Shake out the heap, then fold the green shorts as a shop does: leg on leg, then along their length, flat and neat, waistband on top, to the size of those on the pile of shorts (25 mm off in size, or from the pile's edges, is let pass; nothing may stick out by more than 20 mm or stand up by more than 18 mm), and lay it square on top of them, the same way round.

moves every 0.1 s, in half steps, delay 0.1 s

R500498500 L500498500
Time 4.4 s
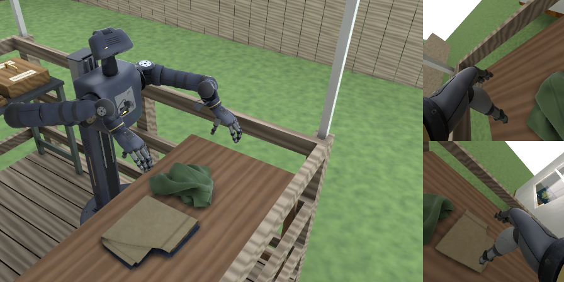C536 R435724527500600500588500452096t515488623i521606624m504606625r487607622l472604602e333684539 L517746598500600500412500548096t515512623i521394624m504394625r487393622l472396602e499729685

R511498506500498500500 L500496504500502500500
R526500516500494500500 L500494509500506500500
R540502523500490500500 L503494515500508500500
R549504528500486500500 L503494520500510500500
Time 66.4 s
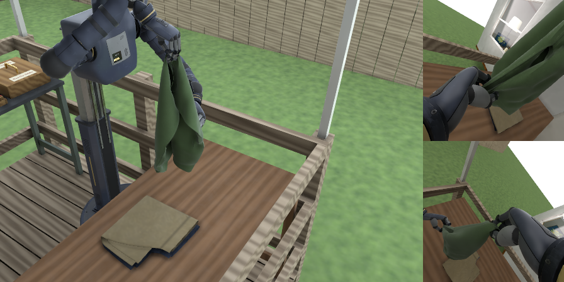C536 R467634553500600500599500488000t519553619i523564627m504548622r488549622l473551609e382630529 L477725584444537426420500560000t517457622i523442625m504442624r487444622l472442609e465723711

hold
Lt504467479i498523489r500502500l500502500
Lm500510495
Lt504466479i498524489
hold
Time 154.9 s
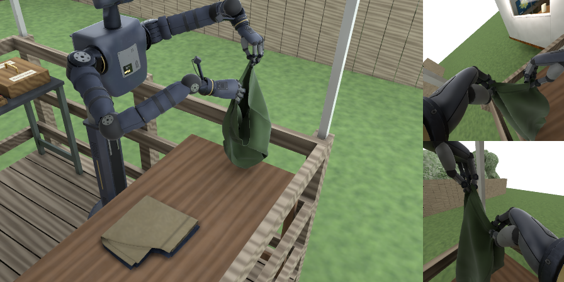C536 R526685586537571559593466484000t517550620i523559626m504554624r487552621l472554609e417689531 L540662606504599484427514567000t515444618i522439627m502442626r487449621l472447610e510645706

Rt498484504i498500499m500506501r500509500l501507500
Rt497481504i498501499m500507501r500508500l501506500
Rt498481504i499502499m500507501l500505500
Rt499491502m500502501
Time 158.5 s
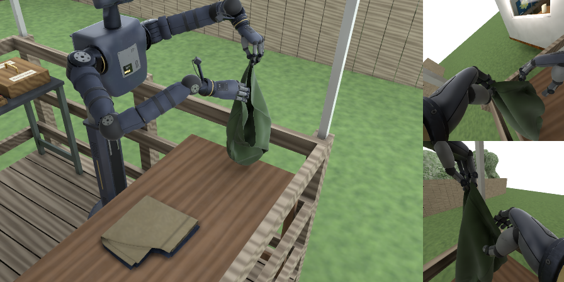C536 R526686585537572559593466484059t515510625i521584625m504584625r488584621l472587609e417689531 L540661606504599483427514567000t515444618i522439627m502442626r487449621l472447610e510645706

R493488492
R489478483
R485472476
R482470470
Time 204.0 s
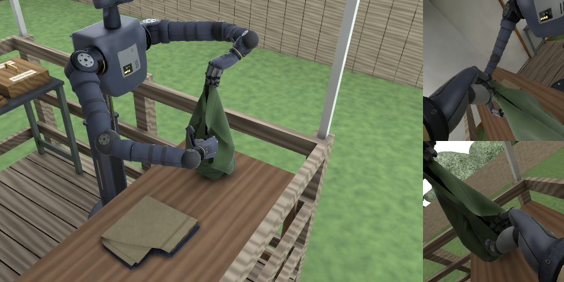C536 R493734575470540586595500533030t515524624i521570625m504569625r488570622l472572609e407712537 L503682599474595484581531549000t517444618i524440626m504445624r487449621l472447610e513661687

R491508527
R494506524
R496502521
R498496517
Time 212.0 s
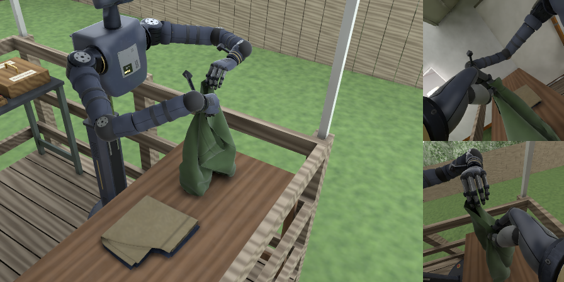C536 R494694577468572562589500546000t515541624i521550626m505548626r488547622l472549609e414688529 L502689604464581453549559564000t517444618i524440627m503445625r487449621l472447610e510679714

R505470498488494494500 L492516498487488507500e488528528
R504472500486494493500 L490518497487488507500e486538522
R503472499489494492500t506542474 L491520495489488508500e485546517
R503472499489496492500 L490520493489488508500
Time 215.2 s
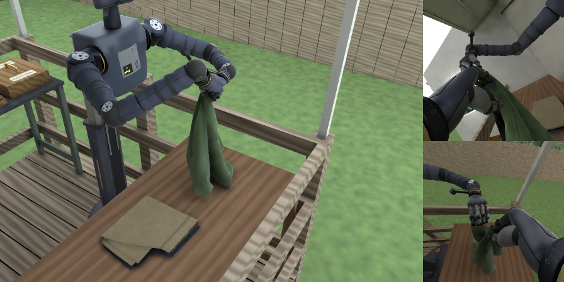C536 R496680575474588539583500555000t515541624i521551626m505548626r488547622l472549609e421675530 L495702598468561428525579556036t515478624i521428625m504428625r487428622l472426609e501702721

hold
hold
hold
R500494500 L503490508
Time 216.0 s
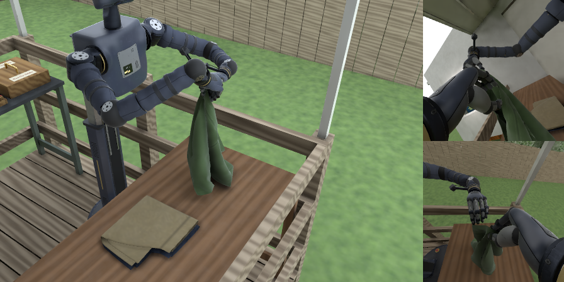C536 R496680575475589539583499556000t515541624i521551626m505548626r488547622l472549609e421675530 L497697603468561428524579556035t515478624i521428625m504428625r487428622l472426609e501699725

R498490499501498498500 L514472530
R498490499501498498500 L512480529501498503500
R500490500500498496500 L511486526502496505500t500501500r500499500
R500488500500498496500 L510494523503494511500e489502521
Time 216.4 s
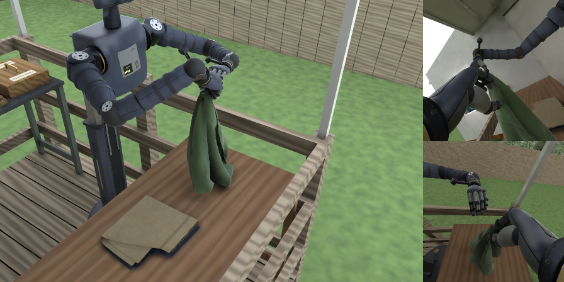C536 R496678575476589539582497557000t515541624i521551626m505548626r488547622l472549609e421674530 L500693609468561428522579557035t515478624i521428625m504428625r487428622l472426609e499698730

R498488499499496497500 L513496523505490516500i500499500m500499500l500499500e484510523
R498488499499496497500 L513498523504486518500
R498486499500496496500 L513498523505486521500t500501500r500499500
R498486499 L510500523505486521500
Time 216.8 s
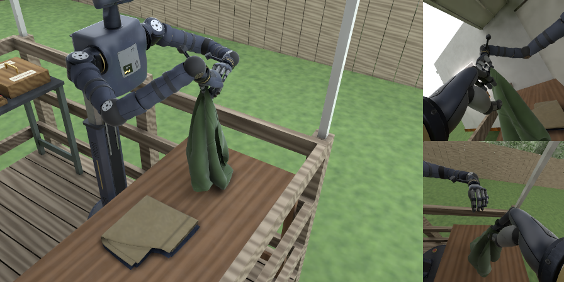C536 R496676575478590538580495559000t515541624i521550626m505548626r488547622l472549609e421674530 L503692614466559427506579561037t515479624i521427625m504427625r487427622l472425609e496699735

R498486499502496496500 L512500524505486521500i500499500m500499500r500499500l500499500e480504530
R497486501501496494500 L512500524506486523500e479504527
R498484499501496494500 L512502524506484523500t500501500i500499500r500499500l500499500e478502529
R496484498 L512502524506484523500e480498530
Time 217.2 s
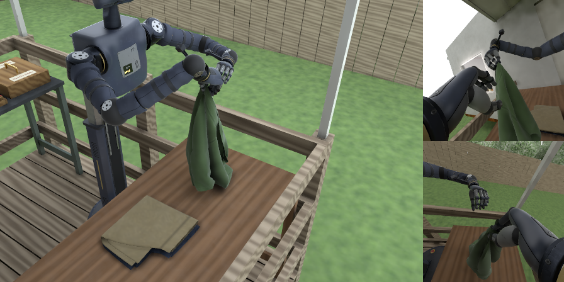C536 R496674575480590539579491561000t515541624i521550626m505548626r488547622l472549609e421673530 L506693620465556425485576564039t515480624i521426625m504426625r487426622l472424609e491699742

R496486498500496496500 L512502524506484523500t500501500i500499500m500499500r500499500l500499500e481496528
R498484499501496494500 L515504524506484523500t500501500e481490528
R498484499503496495500 L511506522506484523500t500501500i500499500m500499500r500499500l500498500e481488528
R498484499502496496500 L511508522506482523500t500501500m500499500l500499500e483484529
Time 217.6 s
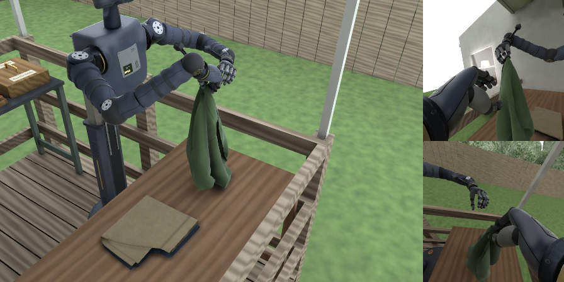C536 R496671575482590539576488563000t515541624i521550626m505548626r488547622l472549609e421673530 L509694625464553423464568564041t515481624i521425625m504425625r487425622l472423609e487697748

R498484499500496496500 L511512522508482524500t500502500i500499500m500499500r500499500l500499500e483484527
R498482499501496494500 L510512519507484526500t500501500e485482524
R498484499 L510512519505484525500t500501500i500499500m500499500r500499500l500499500
R498486499500498496500 L509516518506484523500
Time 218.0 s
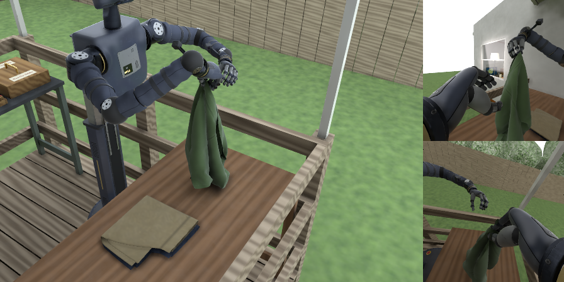C536 R495668574484590539575485565000t515541624i521550626m505548626r488547622l472549609e421672530 L512697629464550421444556561043t515482624i521424625m504424625r487424622l472422609e484692754

R498484499501496494500 L510518516506484523500t500501500i500499500m500499500r500499500l500499500
R498484499501496494500 L509520514506484523500r500499500
R498484499500496496500 L507522513506484523500t500502500i500499500m500499500r500499500l500499500
R498484499502496496500 L507524513507484522500i500499500
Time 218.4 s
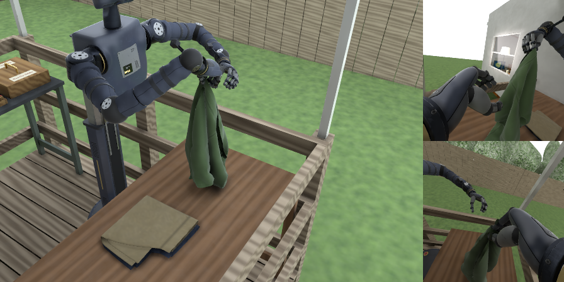C536 R495666574486591539572482567000t515541624i521550626m505548626r488547622l472549609e422671530 L514702632465547419428542555045t515483624i521424625m504423625r487423622l472421609e482687757

R498484499502496496500 L506526510507484522500i500499500m500499500r500499500l500499500
R498484499500498496500 L505526507505486521500
R498484499500498496500 L505528507505486521500i500499500m500499500r500499500l500499500
R498486499502496496500 L505530507506488519500
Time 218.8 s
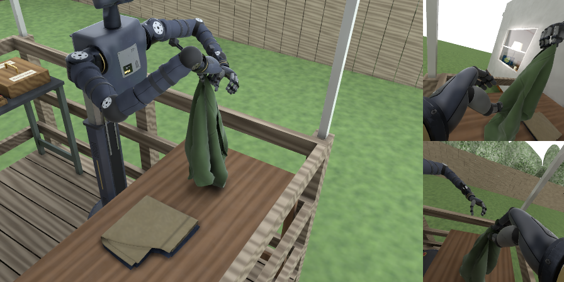C536 R495663574488591540570479568000t515541624i521550626m505548626r488547622l472549609e422670530 L515708634467545417416527548047t514484624i521423625m504422625r487422622l472420609e483682759

R498486499502496496500 L503528506505488516500t501501500i500499500m500499500r500499500l500499500
R498488499500498496500 L504530505505488516500
R498488499500498496500 L503528504505488516500
R498488499 L503528504503490515500
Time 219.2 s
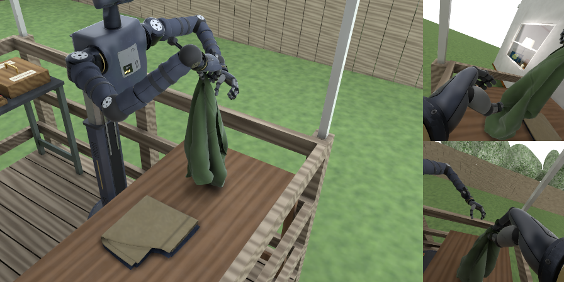C536 R495661574490591540568477569000t515541624i521550626m505548626r488547622l472549609e422670530 L516715635469544416410514541048t515485624i521422625m504421625r487421622l472419609e485677758

R498488499502498496500 L501530503504490513500t500501500i500499500r500499500l500499500
R498488499 L499530502504492513500
R498490499501498498500 L502522501503492511500
R498490499499498497500 L502524501503492511500
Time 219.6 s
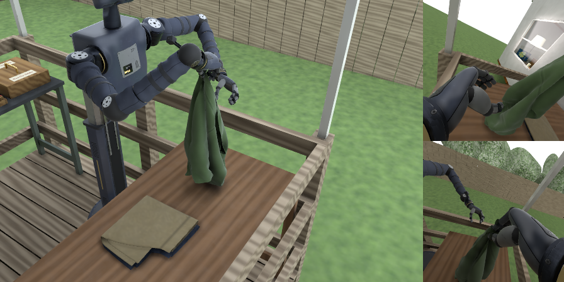C536 R495659573491591541567475570000t515541624i521550626m505548626r488547622l472549609e423669531 L517721635470543415406504535049t515485624i521421625m504421625r487421622l472418609e486676756

R498492499499498497500 L500520500503494508500
hold
L500502500
L500498500
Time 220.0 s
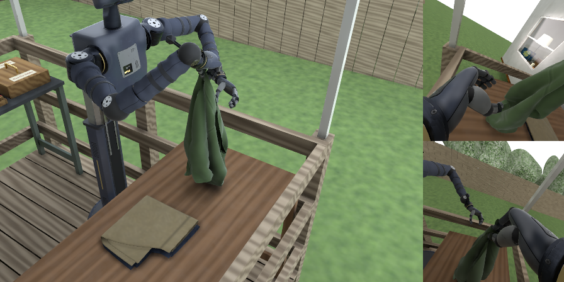C536 R495659573492591541566474571000t515541624i521550626m505548626r488547622l472549609e423669531 L517724635471543414405500532049t515485624i521421625m504421625r487421622l472418609e487677756

hold
hold
hold
hold
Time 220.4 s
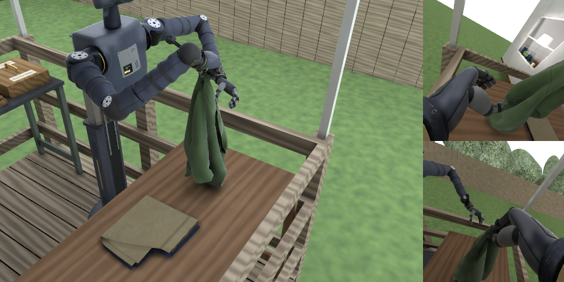C536 R495659573492591541566474571000t515541624i521550626m505548626r488547622l472549609e423669531 L517724635471543414405500532049t515485624i521421625m504421625r487421622l472418609e487677756

L498496499
hold
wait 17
R499496502501496498500 L501498498500502500500
R497496505502494496500 L505498496499506502500
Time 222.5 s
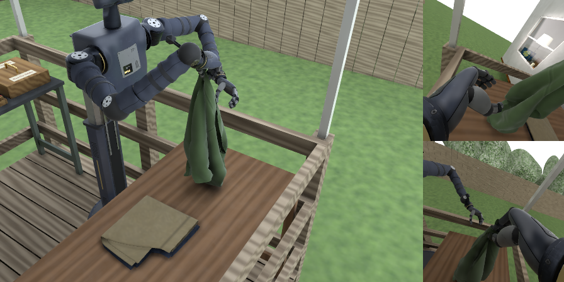C536 R495659573492591541565474571000t515541624i521550626m505548626r488547622l472549609e423669531 L517724635471543414405500533049t515485624i521421625m504421625r487421622l472418609e488677755

R495496504503492495500 L506500492499510502500
R495496504503492495500 L507500490500510500500
R495496506503490495500 L508502489500512500500
R494494508501488494500 L509502487500514500500
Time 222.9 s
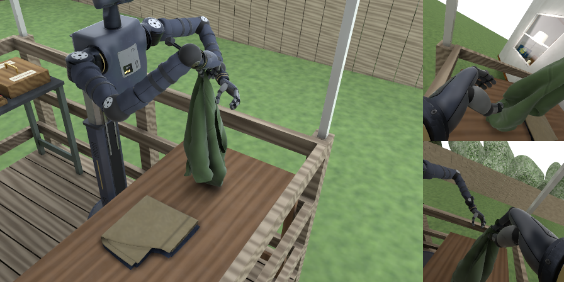C536 R494659575493590542559470575000t515541624i521550626m505548626r488547622l472549609e423671531 L519725633463542417408500540049t515485624i521421625m504421625r487421622l472418609e489680754

R494494508502486492500 L509504487500514500500e506532485
R493496510502486492500 L512502486497514501500e503538486
R493496510504486493500 L514504487499516502500e505538482
R491496509505484491500 L513502484500516500500
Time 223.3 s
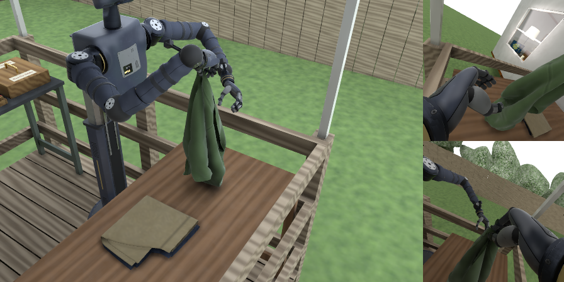C536 R493658577493590543550466580000t515541624i521550626m505548626r488547622l472549609e425672532 L521726630454541422414499551049t515485624i521421625m504421625r487421622l472418609e490687750

R491496509503484490500 L514502482500518500500
R491496509503484490500 L514502482497518501500
R493494510505482491500 L514504482497518501500
R492496511505482491500e508504506 L514506482499520502500
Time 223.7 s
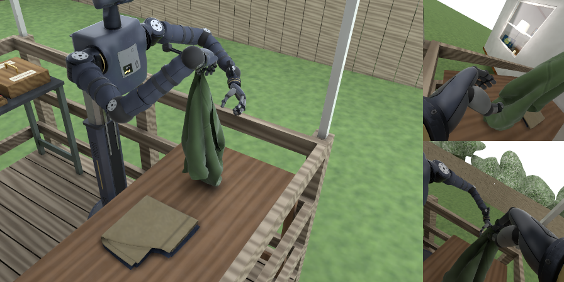C536 R491658579494589545537460584000t515542624i521550626m505548626r488547622l472549609e426673534 L523728626443540428422500562049t515485624i521421625m504421625r487421622l472418609e493693744

R492496511503482490500e504502505 L516504481500520500500
R491496509503482490500 L515504481500518500500
R491494509503482490500 L514504482499518502500
R490496511505482491500 L514504482499518502500
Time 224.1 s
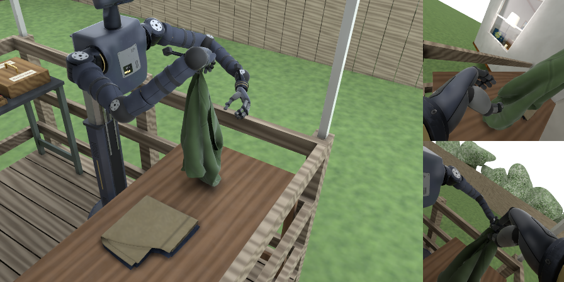C536 R489658581495589546522456587000t515542624i521550626m505548626r488547622l472549609e428674535 L526729622433539437432499573049t515485624i521421625m504421625r487421622l472418609e497697734

R492496511505484491500 L514504482498518499500
R493496510503484490500 L514502482498518499500
R494494508503484490500 L511502483500516500500
R494496508504486493500 L510504485500516500500
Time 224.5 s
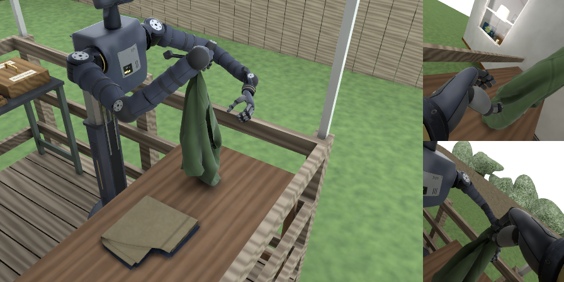C536 R488658583495588548508452588000t515542624i521550626m505548626r488547622l472549609e430675537 L529730619425538447442500582049t515485624i521421625m504421625r487421622l472418609e501700724

R492496507504488493500 L510504485500514500500
R494496508504488493500 L509502487499512502500
R494496508501488494500 L508500489499512502500
R495496506500490496500 L507500490500512500500
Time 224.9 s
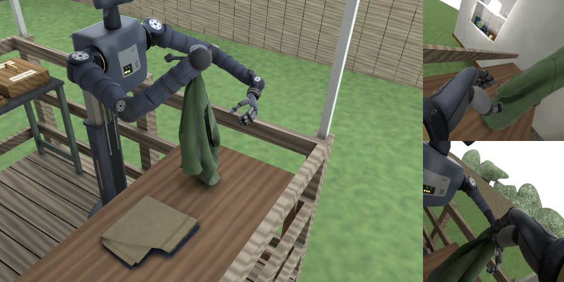C536 R487658585495587549498450587000t515542624i521550626m505548626r488547622l472549609e432676539 L531731616419537454451500587049t515485624i521421625m504421625r487421622l472418609e503701714

R495494504503492495500 L506500492500510500500
R495494504502494496500 L504500493500506500500
R496496503501496498500
hold
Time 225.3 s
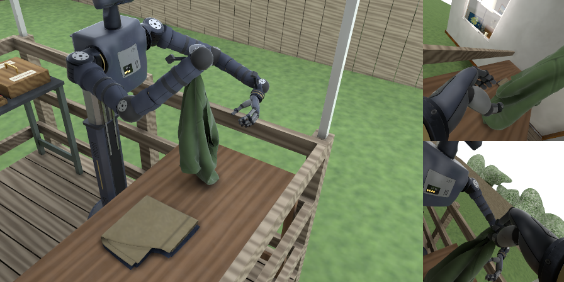C536 R486658585495586550493450586000t515542624i521550626m505548626r488547622l472549609e433676539 L532732615417537459455500590049t515485624i521421625m504421625r487421622l472418609e505701709

hold
L500498500
L500498500500502500500
hold
hold
